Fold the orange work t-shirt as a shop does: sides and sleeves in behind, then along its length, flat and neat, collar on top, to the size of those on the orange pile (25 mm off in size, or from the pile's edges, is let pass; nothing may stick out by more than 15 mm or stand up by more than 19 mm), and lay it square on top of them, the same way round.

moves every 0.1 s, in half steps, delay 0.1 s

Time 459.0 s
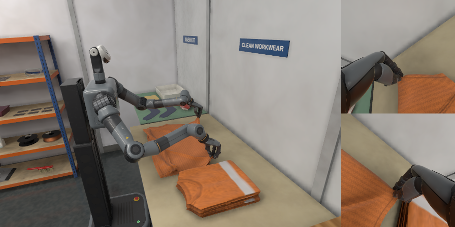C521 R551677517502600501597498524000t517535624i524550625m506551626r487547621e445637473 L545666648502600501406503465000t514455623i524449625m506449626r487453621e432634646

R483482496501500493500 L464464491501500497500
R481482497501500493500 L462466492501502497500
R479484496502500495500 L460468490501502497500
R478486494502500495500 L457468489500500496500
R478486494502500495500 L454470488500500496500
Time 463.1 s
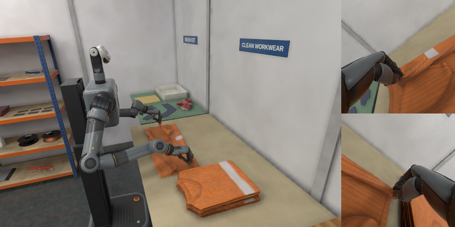C521 R513678508538592509589461521000t517536624i524550625m506551626r487547621e391644466 L465667629527596508408528472000t513454622i524449625m506449627r487453621e346643649

R492516497501500493500 L481530495
R492518497502500495500 L479532496501500497500
R493518499502500495500 L481532495500502496500
R493520499501500493500 L483534496500502496500
R493520499501500493500 L484534498501500497500
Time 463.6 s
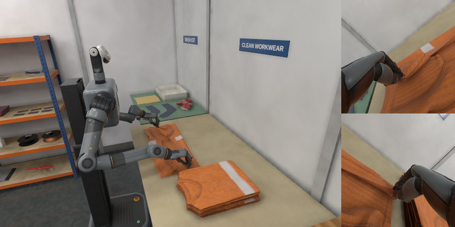C521 R511683507544589511587455520000t517536624i524550625m506551626r487547621e384646472 L459676627531595509409532473000t513454622i524449625m506449627r487453621e337638644

R495518498502500495500 L486532497501500497500
R495516498500500496500 L488530496
R497514499500500496500 L490526497501500497500
R498512501500500496500 L493520499
L496512500
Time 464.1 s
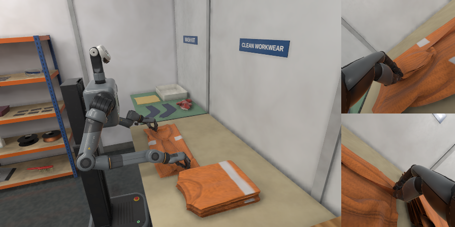C521 R510687507548587512584450520000t517536624i524550625m506552626r487547621e382647475 L456684626533594510410534473000t513454622i524449625m506449627r487453621e333637640

hold
hold
hold
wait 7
R499500498499498507500t506539480i498476488m500485492r500501500 L500500500499500503500t508469482i498522489m500515492r500499500
R499498498497498514500t503525489i499489494m500495495r499508501 L498500501497500510500t506484492i499509496m500505495r499492501
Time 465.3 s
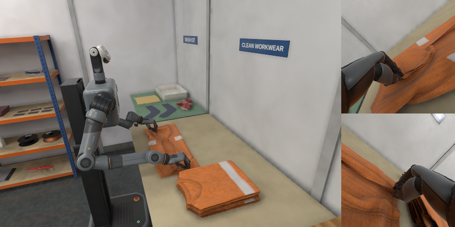C521 R510688507549586512584449520000t517536624i524550625m506552626r487547621e381648477 L456685626533594510410534473000t513454622i524449625m506449627r487453621e333637639

R497498499496500517500t501501498i501509500m500511498r498518501 L496500500496502512500t504510500i501491499m500489497r498482502
R496498500496500517500t500487500i502519500m500519498r498520500 L495502498496502512500t502523502i502481500m500483499r498480501
R493498499498500516500t500483500i502519500m500517499r499514500 L493502499496500512500t502526502i502480500m500488500r499488499
R492500497496500517500t500486501i501514500r499508499 L491502499496500512500t502518501m500490500r499492499e510498520
R492500497496500517500t500495500i500505499m500503500 L488502498496500512500t501506500i500496499e508498520
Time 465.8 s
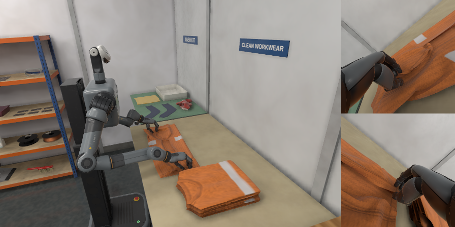C521 R508688506536593509590463522024t517527623i525567625m506568624r486568622e386644467 L454686626523597507407524473022t516472623i525432625m506434625r486433622e335637643

R493500499496500517500 L490502497496500512500i500501500
R491500499496500517500i500499500 L490502497496500512500i500501500
R490500497496500517500e522480474 L488500498498500512500
R490500497496500517500e524480473 L488500498496500512500
R492500497495500515500 L489502500496500512500
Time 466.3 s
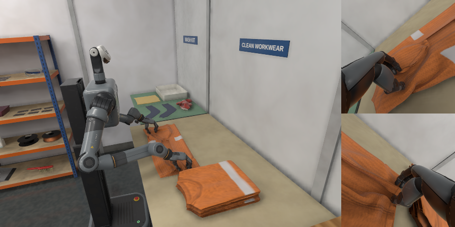C521 R505688506521598505595478523033t517522623i526571624m506571624r485571621e392640460 L451686626512599504405513472032t517478623i526429625m506429624r485429621e337637647

R492500497495500515500 L491502499496500512500
R490498497496498517500 L490500497496500512500
R488498498496498517500 L490498497496500512500
R490496497496500517500 L491498499498500512500
R493496499496500517500 L494496500497500510500
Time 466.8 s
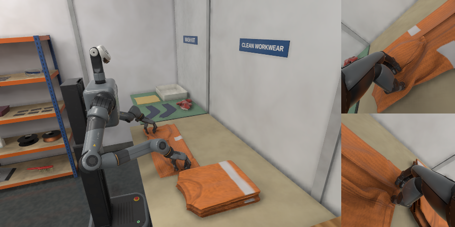C521 R502688504505600501597495524033t517522623i526571625m506571624r485571621e399635455 L448687625500600500404500472032t517478623i526429624m506429624r485429621e340638650

R493496499496500517500 L493496499496500510500
R493496499496500517500 L493498499496500512500
R493494499496500517500 L496494500496500512500
R496484500496500512500 L500486500497500510500
R496474500497500510500 L504478500499500507500
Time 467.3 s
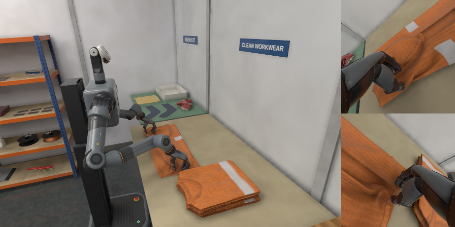C521 R500687504490600498597510524033t517522623i526571625m506571624r485571621e404633453 L446686625490599497405490472032t517478623i526429624m506429624r485429621e342639651

R495470498 L506474500e507526463
R495472498 L507474501e496538420
R492474497 L514476503e511536437
R492474497 L526472507e536528481
R496474500 L536472509e547524505
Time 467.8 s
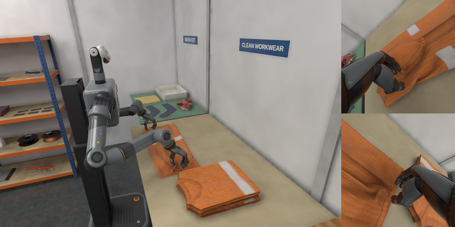C521 R498680503486599497596514523033t517522623i526571625m506571624r485571621e406630451 L448679625487599496405487472032t517478623i526429624m506429624r485429621e345646641

R496472501 L537472511
R493472499 L534472510
R492476497 L531474507
R495484498 L519484503
R500494500 L507494501
